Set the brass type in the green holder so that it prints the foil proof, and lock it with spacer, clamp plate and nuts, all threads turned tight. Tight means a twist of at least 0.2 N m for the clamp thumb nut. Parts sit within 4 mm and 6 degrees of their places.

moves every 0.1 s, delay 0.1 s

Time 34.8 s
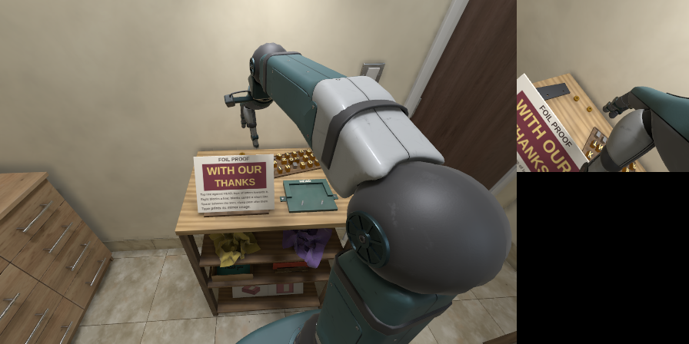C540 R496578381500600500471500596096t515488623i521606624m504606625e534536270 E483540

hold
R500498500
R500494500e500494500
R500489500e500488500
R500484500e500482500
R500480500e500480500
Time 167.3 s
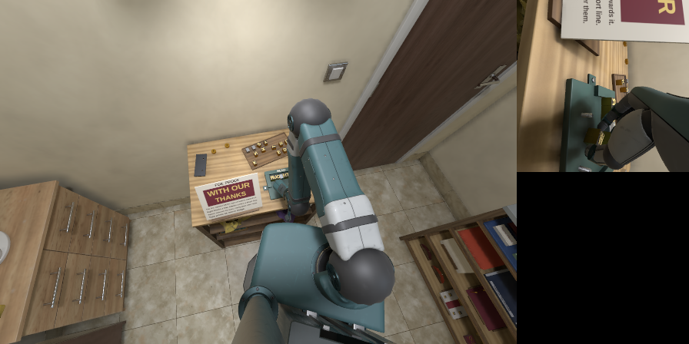C564 R534728340537583542423502564013t515526624i515566626m507543574e533597330 E514563

Rt500503500i501494500
Rt499500500i500498499
Rt500504499i500495498m500500499
Rt501509498i501492497m500500497
hold
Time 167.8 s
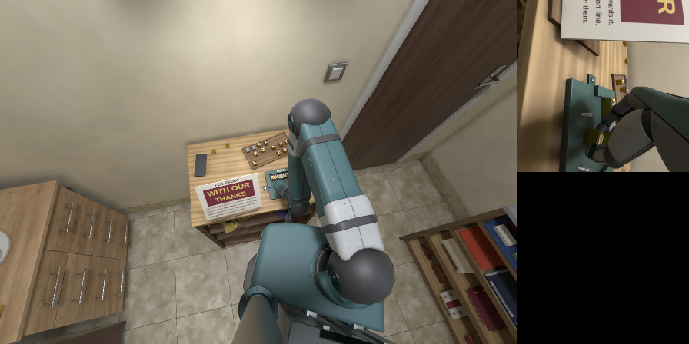C564 R534728340537583542423502564011t515527624i516562625m507543574e533597330 E514563

R500500500500501501500t501509498i501492498m500500497
R501501501496506504500m500500497
R501502503491511508500i501491498m500500497
R501502504489516511500m500500497
R502501504489519513500
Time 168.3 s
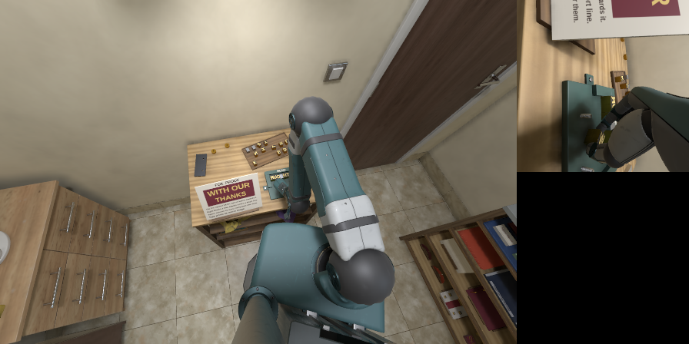C564 R534728340535587534428502570009t515529624i515562625m507543569e534595329 E514563

R502501504489521514500m500500497
R502501504490522514500
R503501503492522514500
R503501502494522514500m500500497
R503501502495521514500
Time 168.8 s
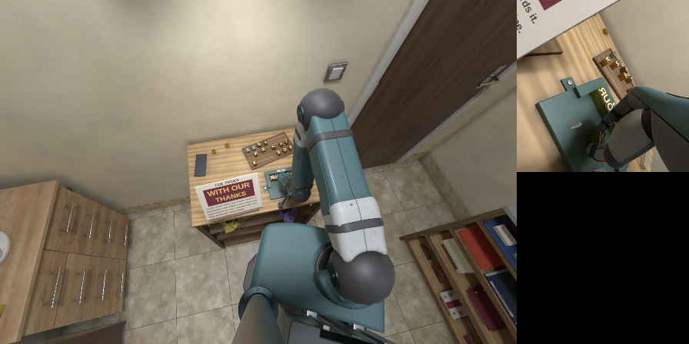C564 R535728341519598507458502591009t514528624i515561625m507543566e538589329 E514563

R502501502496520513500
R502501501498516511500i501492498m500501499
R501501501499513508500
R501501500499507505500
hold
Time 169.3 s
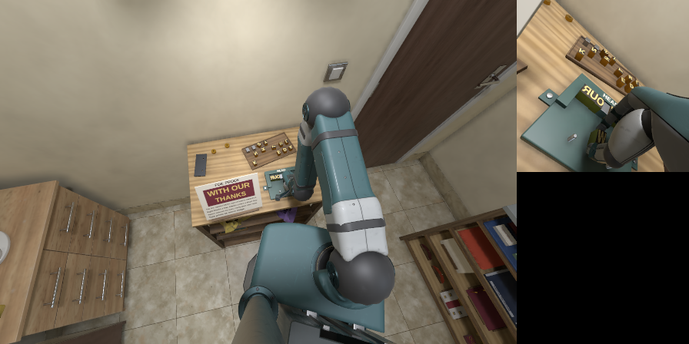C564 R534728341498600498489502599009t515528624i515561625m507544563e540588329 E514563

hold
R500495500500501501500
R501488501
R506483508500502500500
R512481515500502499500
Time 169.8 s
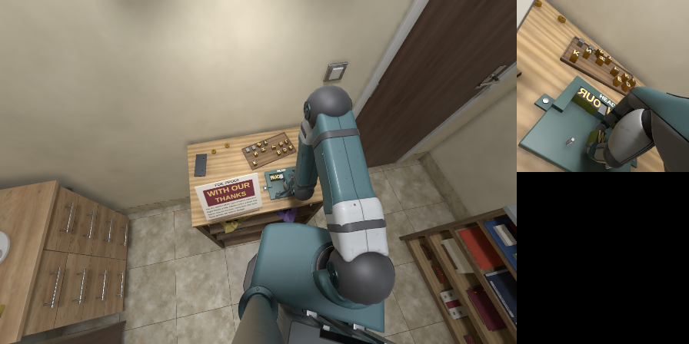C564 R534727341496600498492502600010t515528624i515561626m507544563e541586328 E514563

R517487523500501497500
R520496527500500496500
R519500526500500496500
R517501522500500497500
R513505517501500497500
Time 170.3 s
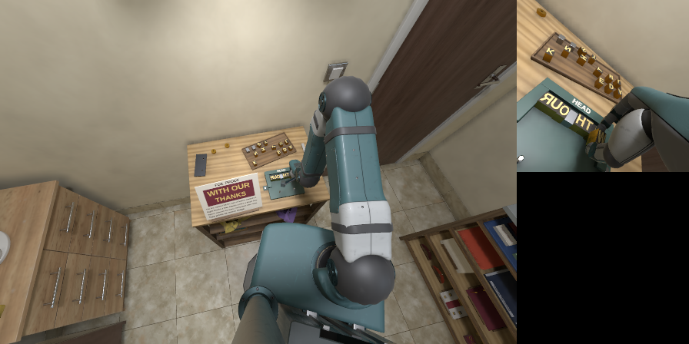C564 R542721352500600498494502600010t515528624i515561626m507544563e548580327 E514563

R509510511
R503510505
R498508500500500500500
R495504499500500501500
R496501499
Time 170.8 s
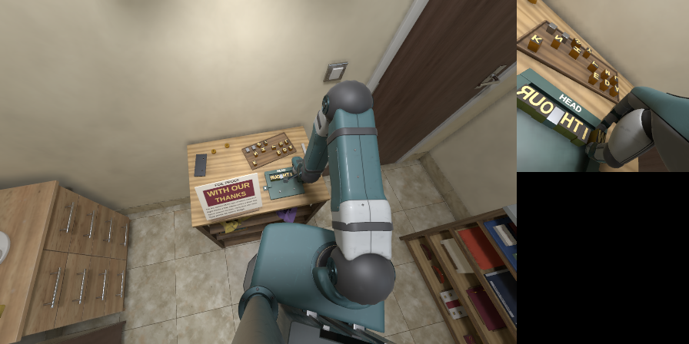C564 R546725358503600498494502600009t516528624i515561626m507544563e550584328 E514563

hold
hold
R500503500
R500505500
R500506500
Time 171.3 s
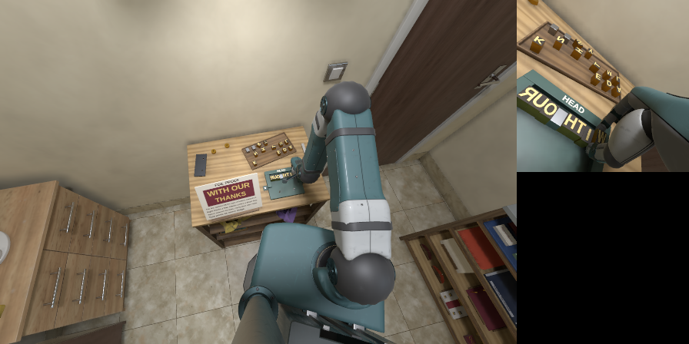C564 R545726358503600498494502600009t515528624i515561626m507544563e549585329 E514563

R501505500
R501503501
hold
R500500500
hold
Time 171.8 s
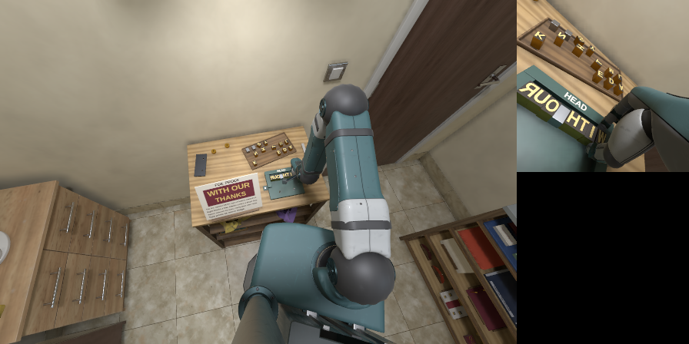C564 R545728358503600498494502600009t515528624i515561626m507544563e550587329 E514563

Rt501506499i501494498
R500501500t500502500i500498500
Rt500499500i500501500
Rt500497500i500503500
R500500499t500495500i500505500
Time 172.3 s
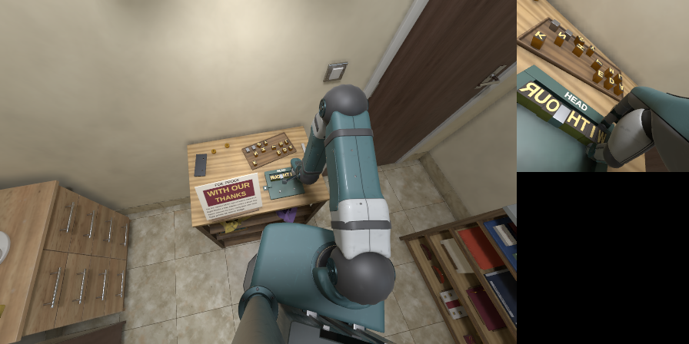C564 R545728358503600498494502600011t515528624i515562626m507544563e550587329 E514563

R500496499t500494500i500509500m500501503
R500490499t500497500i500510500m500499504
R501482500500501500500t500501500i500508499m499498508
R502478503500503502500t500502500i500502500m499498508
R507483510500510506500i500498500m499500506
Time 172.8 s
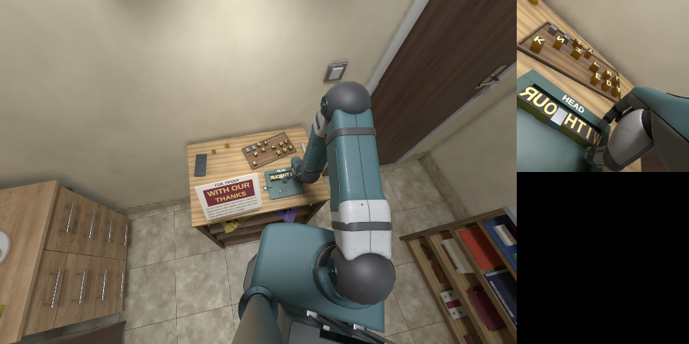C564 R545724358503600498494502600020t515522624i515572625m507543567e550583328 E514563

R513491517500518510500m500501504
R517496523501524514500
R518497525503526515500
R519500524505526516500
R519503523507525516500
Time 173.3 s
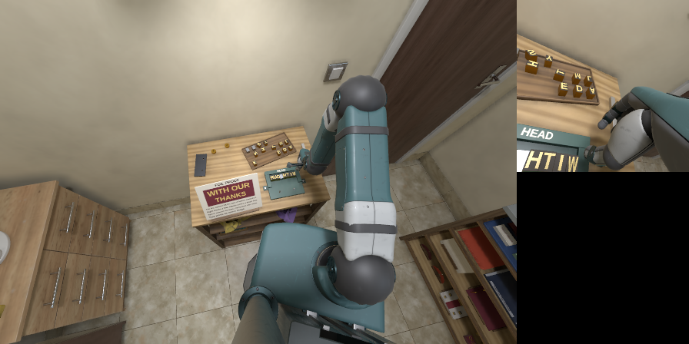C564 R551719367483598503527502596018t515524624i516571625m506543574e555580327 E514563

R518505523509524516500
R517507521511523516500
R515508518512521515500
R514509516513518514500
R512508513513515512500
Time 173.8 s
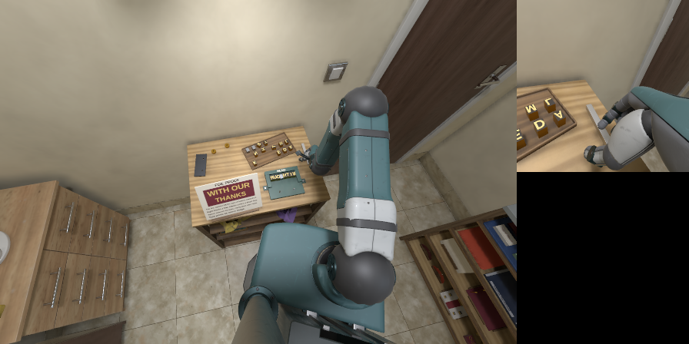C564 R558721380462587530565502576018t515524624i516570625m506544574e561589329 E514563

R509506510512512510500
R507504506509508508500
R505503504506506505500
R503502502504503503500
hold
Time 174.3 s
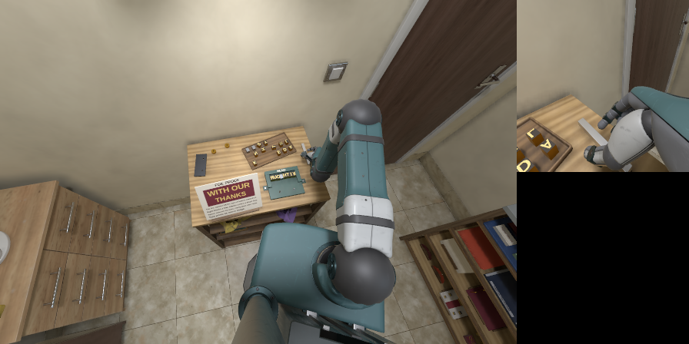C564 R562724386456572553578502562018t515524624i516570625m506544574e564600331 E514563

hold
hold
R502504502
R503508505
R504511507500501500500
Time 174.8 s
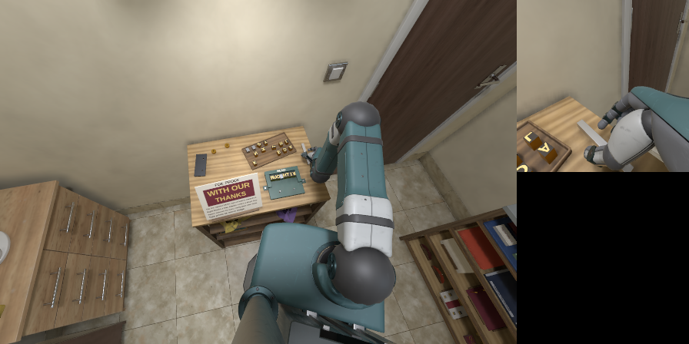C564 R563725387456571555579502562018t515524624i516570625m506544574e564601331 E514563

R504512507
R503512504
R502511501
R501509499
R500505500
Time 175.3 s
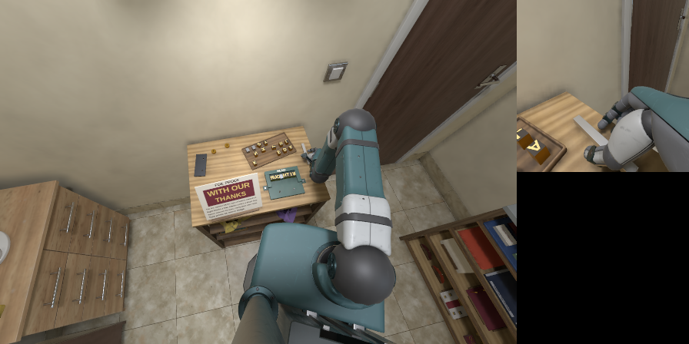C564 R564731389456571555579502561018t515524624i516570625m506544574e565608332 E514563

R500503500
hold
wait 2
Rt500504500i500495500
hold
Rt500504500i500495500
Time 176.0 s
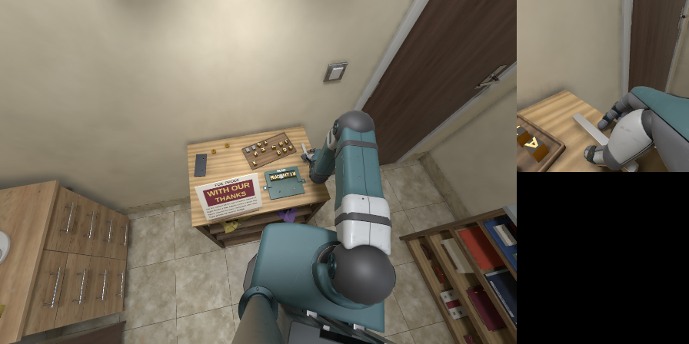C564 R564732389456571555579502561018t515524624i516570625m506544574e565609332 E514563

Rt500504500i500495500
Rt500504500i500495500
Rt500504500i500495500
Rt499504500i500494500
Rt499504500i500496500
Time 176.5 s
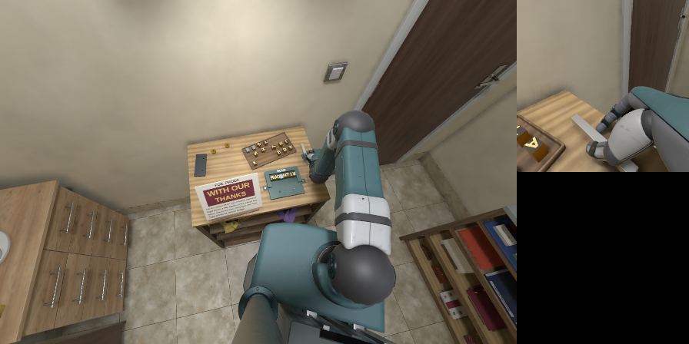C564 R564732389456571555579502561007t516531624i516562626m506544574e565609332 E514563

Rt500503499i500496499
Rt501507498i501493497m500500498
R500500500t501510497i502490496m500500497
hold
R500499500497498498500t501510497i501491497m500500497
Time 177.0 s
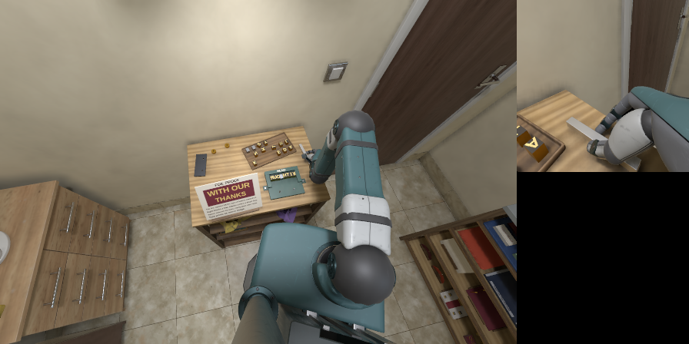C564 R564732389456571555579502561004t515533624i516559625m506544573e565609332 E514563

R500498500493495495500m500500497
R501498499489492491500m500500497
R501498499487488488500m500500497
R501498499487486486500
R501498498487485486500m500500497
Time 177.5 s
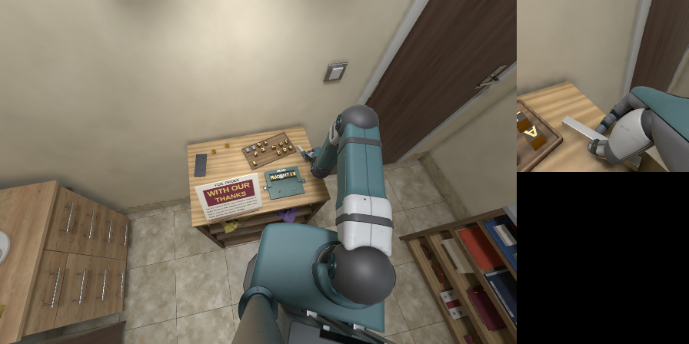C564 R565732388459581543574502568003t515534624i516558625m506544569e565603331 E514563

R501498498488483486500
R501498497490482486500
R501498497491481486500m500500497
R500499496492481486500
R500499496493480486500
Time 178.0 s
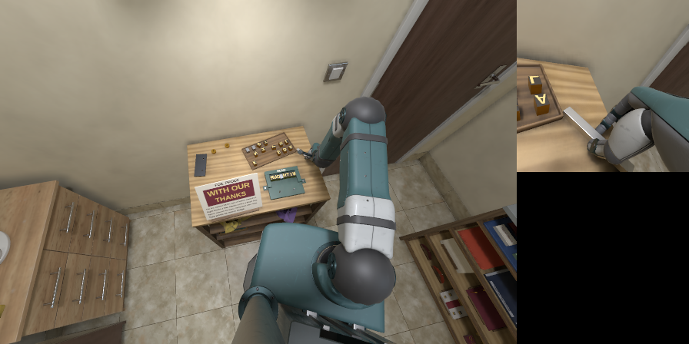C564 R566732386474596514550501586003t516534624i516558625m506544566e565596330 E514563

R500499495495480486500
R499500496496479486500
R498500497497479486500
R498500498498479486500
R498500498500479485500
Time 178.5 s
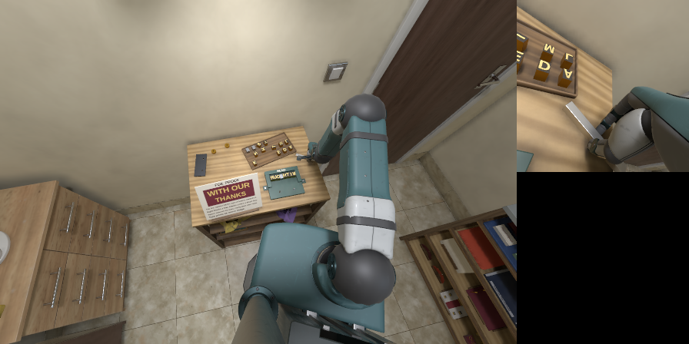C564 R567732383499600499516502599003t516534624i516558625m507544563e563594330 E514563

R497500498501479485500
R497500498502480485500
R498501499502482486500
R498501499502485488500
R499501499502490492500
